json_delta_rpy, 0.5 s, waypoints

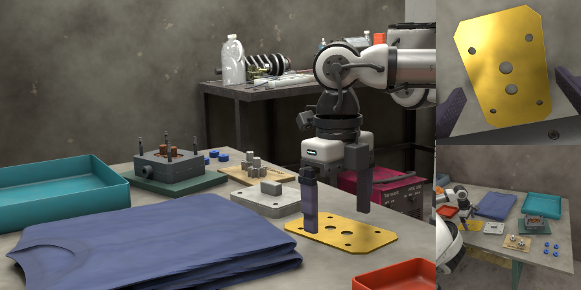R 479 261 30, 1 0 -100, -82 -57 -1, 110. Base. Camera 696 1056 328, -5 -97 -22, -100 6 -6

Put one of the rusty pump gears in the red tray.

{"arm": {"position": {"x": 31.4, "y": -40.8, "z": 90.1}, "rotation": {"roll": 0.1, "pitch": -0.2, "yaw": 1.7}, "grip": 0.55}, "base": {"forward": -0.1, "left": 0.2, "turn_left": 0.0}}
